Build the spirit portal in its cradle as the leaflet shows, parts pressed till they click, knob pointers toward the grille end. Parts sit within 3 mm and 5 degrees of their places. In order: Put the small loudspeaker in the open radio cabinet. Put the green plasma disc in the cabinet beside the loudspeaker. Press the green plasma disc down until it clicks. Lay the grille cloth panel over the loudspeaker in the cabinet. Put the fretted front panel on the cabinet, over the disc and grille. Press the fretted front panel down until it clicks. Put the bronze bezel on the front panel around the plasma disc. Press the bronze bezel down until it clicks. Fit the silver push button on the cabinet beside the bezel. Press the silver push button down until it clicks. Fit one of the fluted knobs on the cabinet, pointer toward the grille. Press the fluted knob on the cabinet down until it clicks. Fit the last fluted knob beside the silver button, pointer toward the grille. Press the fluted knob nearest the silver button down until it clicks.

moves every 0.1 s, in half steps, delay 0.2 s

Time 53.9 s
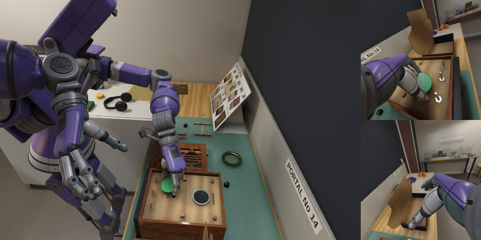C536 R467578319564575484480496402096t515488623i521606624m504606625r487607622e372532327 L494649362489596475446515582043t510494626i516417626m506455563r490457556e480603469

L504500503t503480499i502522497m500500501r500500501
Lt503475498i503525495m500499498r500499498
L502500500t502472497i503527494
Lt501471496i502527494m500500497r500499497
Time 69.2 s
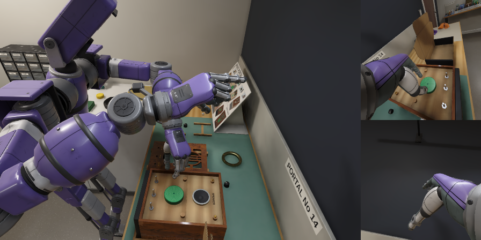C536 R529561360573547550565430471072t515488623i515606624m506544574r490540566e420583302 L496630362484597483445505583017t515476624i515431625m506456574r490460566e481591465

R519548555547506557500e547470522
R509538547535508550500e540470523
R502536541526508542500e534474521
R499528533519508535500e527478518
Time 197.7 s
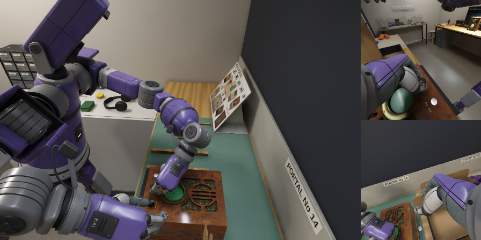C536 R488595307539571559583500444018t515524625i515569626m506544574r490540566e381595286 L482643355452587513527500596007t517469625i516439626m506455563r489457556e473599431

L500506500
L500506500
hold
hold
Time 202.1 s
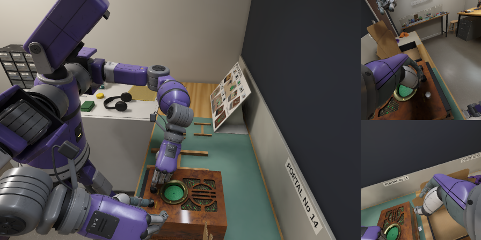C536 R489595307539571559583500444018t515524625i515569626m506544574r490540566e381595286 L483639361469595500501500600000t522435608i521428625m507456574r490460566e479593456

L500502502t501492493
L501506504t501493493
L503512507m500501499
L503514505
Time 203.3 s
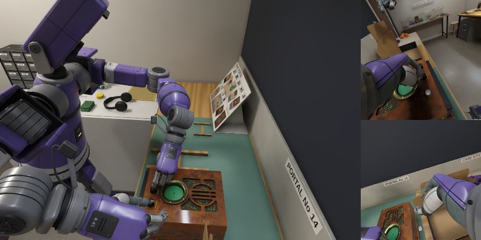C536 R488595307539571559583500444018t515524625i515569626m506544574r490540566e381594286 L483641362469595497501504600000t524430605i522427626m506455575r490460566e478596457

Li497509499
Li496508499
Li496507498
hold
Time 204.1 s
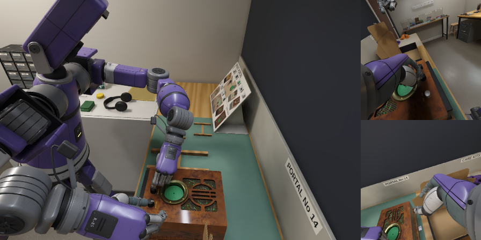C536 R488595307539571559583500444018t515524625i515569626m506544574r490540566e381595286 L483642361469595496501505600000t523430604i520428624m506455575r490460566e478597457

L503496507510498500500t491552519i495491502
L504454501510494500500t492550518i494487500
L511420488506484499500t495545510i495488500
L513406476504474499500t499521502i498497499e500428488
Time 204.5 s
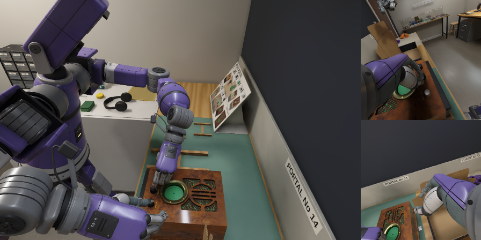C536 R489596307539571559583501444018t515524625i515569626m506544574r490540566e381595286 L484638362468595498499502600015t516468622i516420626m506456574r490460566e479594458

L517416469502468498500i500502500e498428481
L522422462502466500500e495434476
L519444467500468500500
L515464477500474500500
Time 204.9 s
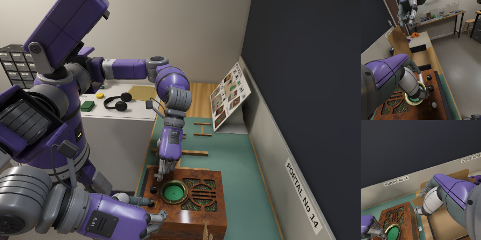C536 R488595307539571559583500444018t515524625i515569626m506544574r490540566e381595286 L486622357470595494481500598037t515488624i514417625m506456574r490460566e479583456

L506480489500486500500
hold
hold
hold
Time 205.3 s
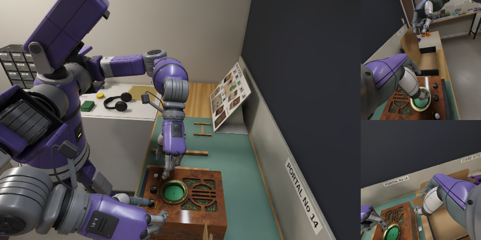C536 R488595307539571559583500444018t515524625i515569626m506544574r490540566e381595286 L489614353471595490467500594037t515489624i515417626m506456574r490460566e478576453

hold
L500502500
hold
L500504500
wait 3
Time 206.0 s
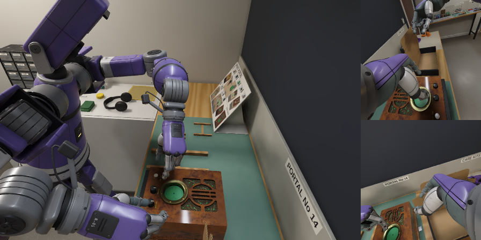C536 R488595307539571559583500444018t515524625i515569626m506544574r490540566e381595286 L489615353471595490467500594037t515489624i515417626m506456574r490460566e478576453

L493516494494484509500t500494500i500505500
L486534487489470516500i500511500
L480554478485460522500
L475564472485458523500t500496500e502514509
L475574474485458523500t500497500e502512502
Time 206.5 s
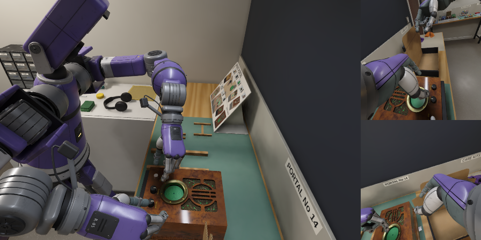C536 R488595307539571559583500444018t515524625i515569626m506544574r490540566e381595286 L487618351467593483457501590030t515485624i515422626m506456574r490460566e478577455

L476574479485462522500t500497500e502516498
L482562486488474518500t500499500i500501500e501524496
L491548492492484511500t500494499i501508498m500500499e501528496
L498536498t500498500i500501500m500500501
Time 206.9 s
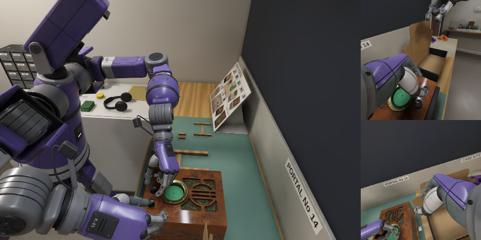C536 R488595307539571559583500444018t515524625i515569626m506544574r490540566e381595286 L482632345461584463433501574023t515481624i515428626m506456574r490460566e479580455

L498536500t500498500m500500501
L500530500
L500526500
L500516500
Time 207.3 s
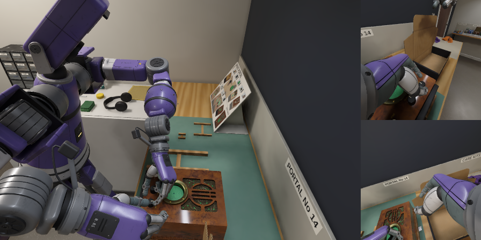C536 R489595307539571559583500444018t515524625i515569626m506544574r490540566e381595286 L481641344460581457428500569019t515478624i515430625m507456574r490460566e479586455

hold
hold
hold
hold
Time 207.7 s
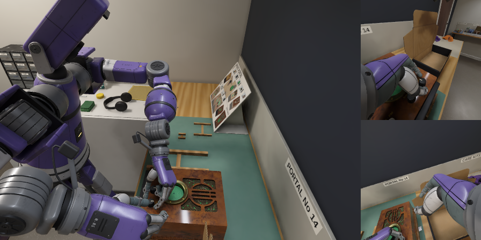C536 R488595307539571559583500444018t515524625i515569626m506544574r490540566e381595286 L481644344460581457428501569020t515478624i515429626m507456575r490460566e479588455

hold
L502498500
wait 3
Lt500496500i500506500
hold
Lt500496500i500506500
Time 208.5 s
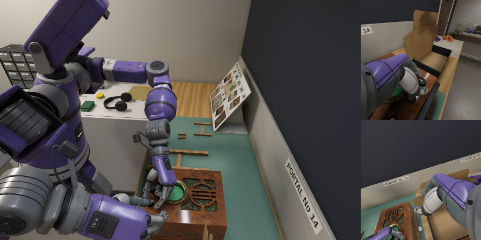C536 R489595307539571559583500444018t515524625i515569626m506544574r490540566e381595286 L481644344460581457428501569019t515477624i515429626m507456575r490460566e479588455

Lt500496500i501506500
Lt500496500i501506500
Lt500496500i501506500
Lt500499500i500501499
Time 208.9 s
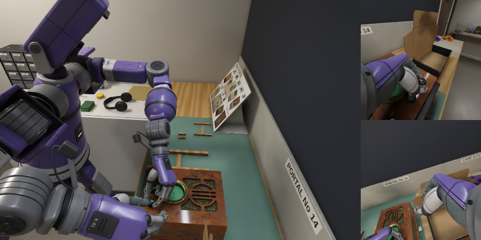C536 R489595307539571559583500444018t515524625i515569626m506544574r490540566e381595286 L481644344460581457428501569010t515472624i515437626m507456575r490460566e479588455

Lt500496499i501507498m500500499
Lt500491497i501511496m500500497r500500497
Lt501487496i502515495
L498500500m500500497r500500497
Lm500500497r500500497
Lm500500497
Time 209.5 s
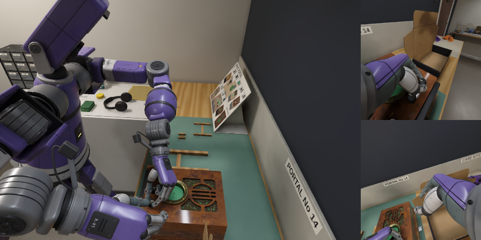C536 R489595307539571559583500444018t515524625i515569626m506544574r490540566e381595286 L481644344460581457428501569007t515470624i515439625m507456572r490460563e479588455

Lm500500497r500500497
hold
Lm500500497r500499497
hold
L500500500500508500500m500500497r500499498
L500500498500516500500
L502500498500522500500m500500497r500499499
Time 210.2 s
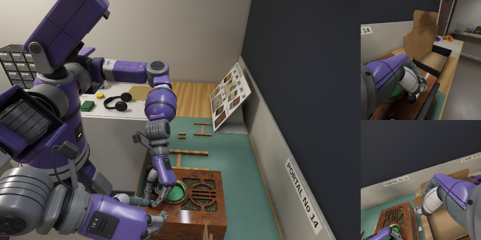C536 R489595307539571559583500444018t515524625i515569626m506544574r490540566e381595286 L481644344460581457428501569007t515470624i515439625m507456567r490459558e479588455

L502500498500522500500
L500500498500520500500
L500500498500516500500
hold
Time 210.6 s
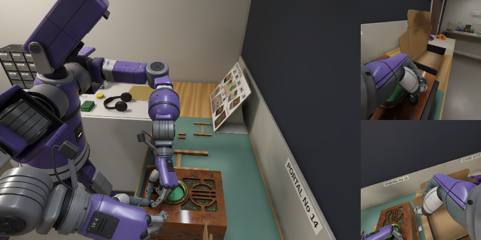C536 R489595307539571559583500444018t515524625i515569626m506544574r490540566e381595286 L481644344454581463437500578008t516470624i515439625m507456563r490458556e479590453

hold
hold
hold
hold
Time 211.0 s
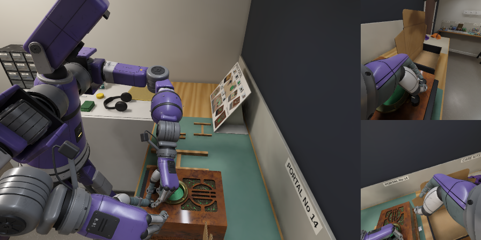C536 R489595307539571559583500444018t515524625i515569626m506544574r490540566e381595286 L481644344452581466443500582008t516471624i516440625m507456563r490458556e478593453

Lt499488497m500499500r500499499
hold
hold
Lt500494498i501507498
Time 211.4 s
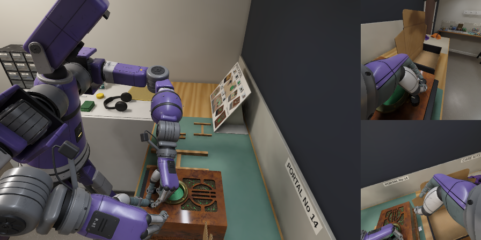C536 R489595307539571559583500444018t515524625i515569626m506544574r490540566e381595286 L481644344452581466443500582008t516471624i516440625m507456563r490457556e478593453

Lt501500500i500501500m500501500r500501501
Lt500501500i500499500
Lt500501500i500498500
Lt500502500i500498500
Lt500503500i500498500
Lt500504500i500494500m500501503r500501503
Lt500502500m499501507r500501505
Lm499499507r500502506
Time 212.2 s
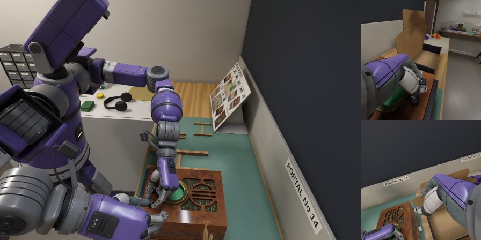C536 R489595307539571559583500444018t515524625i515569626m506544574r490540566e381595286 L481644344452581466443500582012t516474624i515436626m507456563r490458556e478593453

Lt499500500m500500506r500501506
Lm500500502
Lm500500502r500500503
Lm500500502
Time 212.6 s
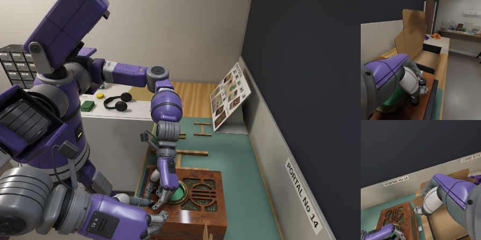C536 R489595307539571559583500444018t515524625i515569626m506544574r490540566e381595286 L481644344452581466443500582017t516476624i515431626m506456570r490460563e478593453

hold
Lm500500502
Lt500495500i500506500
hold
Li500506500
Lt500496500i500506500
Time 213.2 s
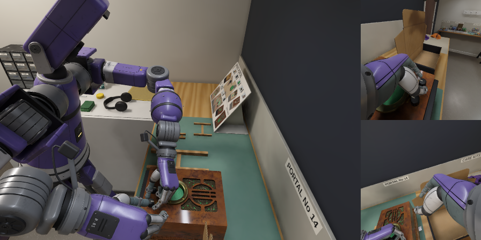C536 R489595307539571559583500444018t515524625i515569626m506544574r490540566e381595286 L481644344452581466443500582015t515475624i515432626m506457574r490460566e478593453

Lt500501500i500506500
Lt500499500i500502500
Lt501494499i501506498r500500499
Lt501488497i502510496m500500497r500500497
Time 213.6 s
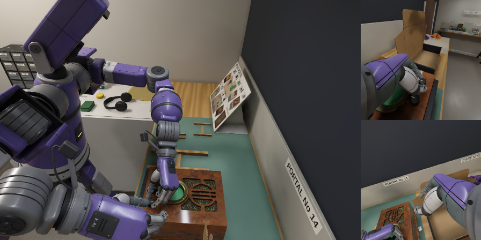C536 R489595307539571559583500444018t515524625i515569626m506544574r490540566e381595286 L481644344452581466443500582009t515472625i515438626m506457574r490460566e478593453

Lt501486496i502513495
Lm500500497r500500497
Lt501487497i502514496m500500497r500500497
Lm500500497
Lm500500497r500500497
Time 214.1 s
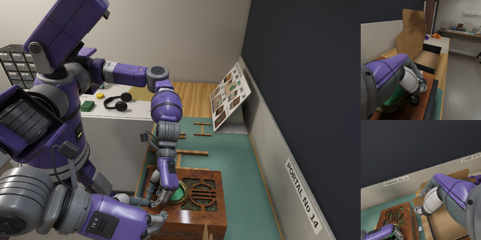C536 R489595307539571559583500444018t515524625i515569626m506544574r490540566e381595286 L481644344452581466443500582007t515470624i515439625m507457571r490460562e478593453

hold
Lt501486496m500500497r500499497
L500500502500494500500
L498500502500484500500e502462500
L498500502500480500500m500500497r500499498
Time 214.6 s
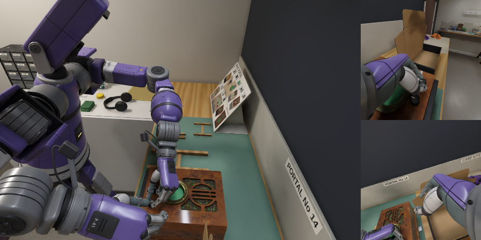C536 R489595307539571559583500444018t515524625i515569626m506544574r490540566e381595286 L481644344452581466443500582007t515471625i515440626m507456566r490459558e478593453

L498500502500480500500
L500500502500486500500e499464494
L500500502m500499499r500499500
hold
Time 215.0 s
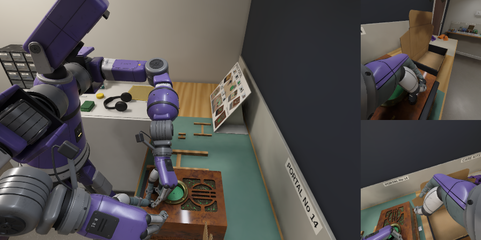C536 R488595307539571559583500444018t515524625i515569626m506544574r490540566e381594286 L481644344457581460432501574007t514470624i516439626m507456563r490458556e479585453

hold
hold
hold
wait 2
Lt502494499i501507498
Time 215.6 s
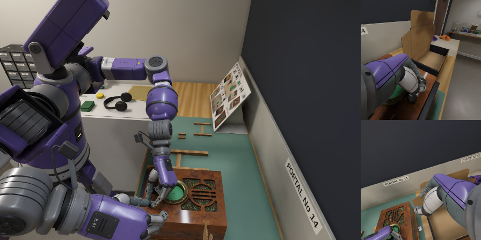C536 R489595307539571559583500444018t515524625i515569626m506544574r490540566e381595286 L481644344458581459431501573008t514470624i516438626m507455563r490457556e479583452

Lt499500500i500501500
Lt500501500i500499500
Lt500502500i500499500
Lt500502500i500498500
Lt500503500i499498500
Lt501505500i500492499m500501504r500501504
Lt501503500i500494499r500502506
Lm500501508r500503507
Lt501500500m499501507r500501505
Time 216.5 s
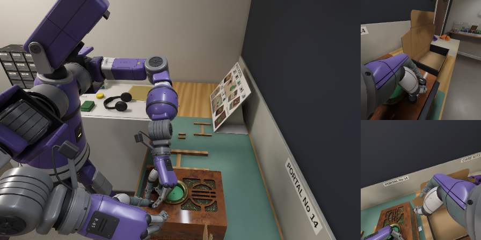C536 R489595307539571559583500444018t515524625i515569626m506544574r490540566e381595286 L481644344458581459431501573014t514474624i515434626m507456564r490457557e479583452

Li500501500m499500506r500500504
Lm500500502
Lm500499502
hold
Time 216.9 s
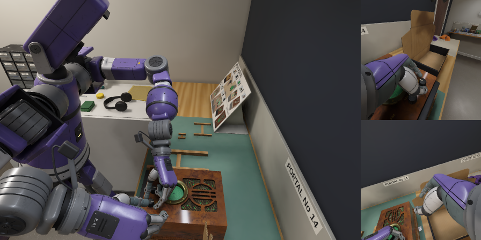C536 R489595307539571559583500444018t515524625i515569626m506544574r490540566e381595286 L481644344458581459431501573017t515476624i515430625m506457573r490459565e479583452

hold
L502476498500502500500t500505500i500494500
L508452500500506500500t500511500i500489500
L525436499502516500500t500512500i499488500e502512511
L541432498502526500500
L553432499500532502500i500497500
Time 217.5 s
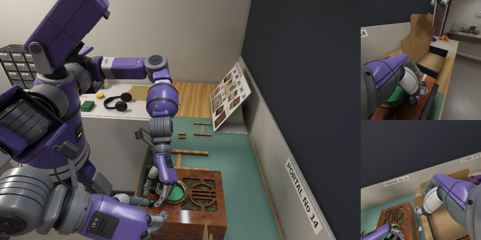C536 R489595307539571559583500444018t515524625i515569626m506544574r490540566e381595286 L482639344457581460433501574024t515480625i515425626m506456574r490459566e478581453

L557434499498534500500
L547448499498532500500
L535462499500526500500
L518482500500516500500
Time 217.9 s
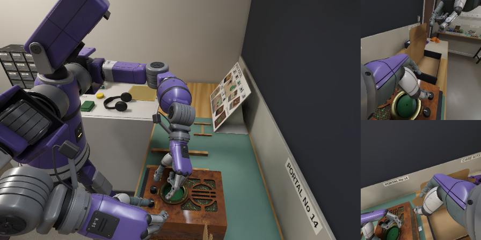C536 R489595307539571559583500444018t515524625i515569626m506544574r490540566e381595286 L492625344449581470449500586036t515488624i515418626m506456574r490459566e479588450

hold
hold
L500500500
hold
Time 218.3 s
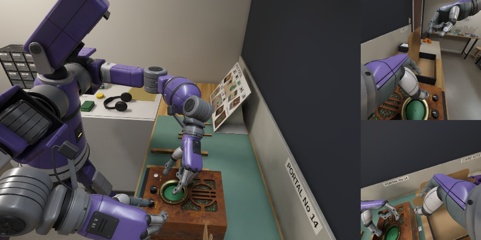C536 R489595307539571559583500444018t515524625i515569626m506544574r490540566e381595286 L496620344445580476460500592036t515489624i515418626m506456574r490459566e477589442

hold
hold
hold
hold
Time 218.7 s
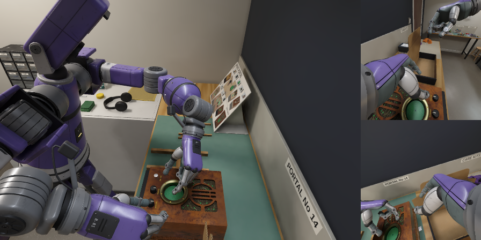C536 R489595307539571559583500444018t515524625i515569626m506544574r490540566e381595286 L496620344446581476460500592036t515489624i515418626m506456574r490459566e477589442

hold
hold
hold
hold
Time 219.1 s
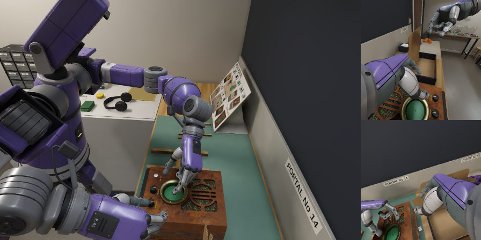C536 R489595307539571559583500444018t515524625i515569626m506544574r490540566e381595286 L496620344446581476460500592036t515489624i515418626m506456574r490459566e477589442

done
